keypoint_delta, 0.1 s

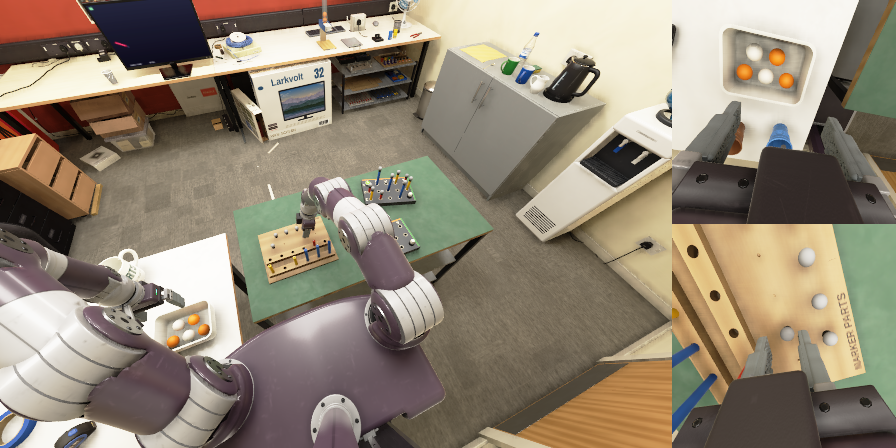R -135 875 542, -20 98 -5, -20 1 98, 32. L -513 709 168, 0 100 0, 92 0 38, 94. Base. Camera 1699, 0 83 55, 100 0 0

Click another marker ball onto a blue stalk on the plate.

R494503500499501501499500501 L500500500 B500500500
